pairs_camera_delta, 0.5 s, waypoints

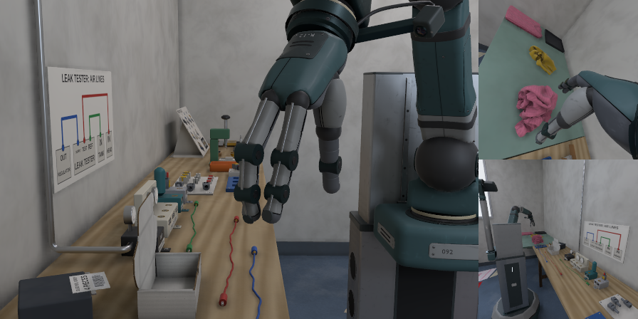R 52 27 417, 0 99 15, -57 12 -81, 96, tips 15 -12 123, 21 106 124, 4 106 125. Base. Camera 414, 0 -99 -15

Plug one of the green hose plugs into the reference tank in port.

position x=+0 y=+0 z=+0 | base forward=-30 left=+0 turn_left=+0.0
